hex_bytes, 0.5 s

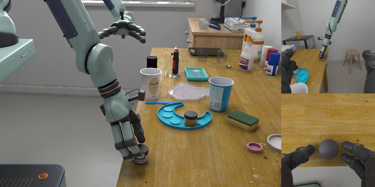R -7 475 695, 40 91 -7, -17 0 -99, 62, tips 0 -43 177, 15 41 178, -15 42 178. L -80 262 1165, -1 7 -100, -100 1 1, 152, tips 0 92 177, 15 -91 178, -15 -91 178. Camera 527, 0 41 91, 100 0 0

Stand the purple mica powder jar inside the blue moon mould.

7D77FA8AC8067F5800B7980085F8018007908018007A7801800800800800800800000800800800800800800800800800
